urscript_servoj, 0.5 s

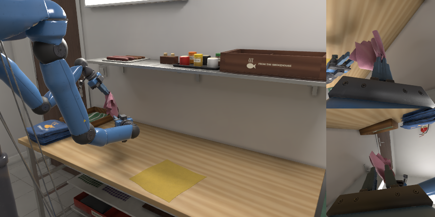R joints 3 9 70 97 -65 -104, 584 -37 205, 47 88 3, -88 47 -1, 25. L joints -8 24 107 14 -97 -66, 636 88 335, 51 -31 -80, 86 26 44, 3. Torso joints 806. Base. Camera -509 -1057 724, 80 51 -30, 53 -84 -2
servoj([0.0443, 0.1610, 1.2138, 1.6937, -1.1368, -1.8076]) # right
rq_move(187) # right
servoj([-0.1321, 0.4221, 1.8658, 0.2418, -1.6901, -1.1464]) # left
rq_move(247) # left
set_torso([0.806])
set_base([0.000, 0.000, 0.0000])

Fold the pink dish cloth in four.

servoj([-0.0297, 0.0916, 1.2963, 1.8112, -0.9115, -1.8703]) # right
rq_move(195) # right
servoj([-0.2679, 0.4233, 1.8654, -0.0598, -1.6569, -0.7606]) # left
rq_move(255) # left
set_base([0.000, 0.000, -0.0002])
